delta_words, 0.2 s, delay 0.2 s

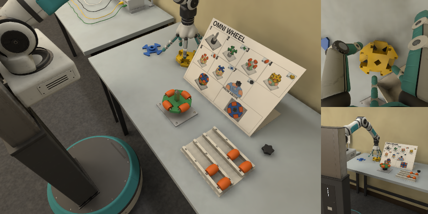R 104 651 922, 0 100 0, 43 0 -90, 98, tips 0 -57 147, 112 -37 129, 34 46 147, -34 46 147, -113 -37 129. Base. Camera 711, -4 77 63, 100 5 0

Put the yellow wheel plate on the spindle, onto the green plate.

R down 27 tipaway 0 open 1t500499500i500500500m500500500r500500500l500500500
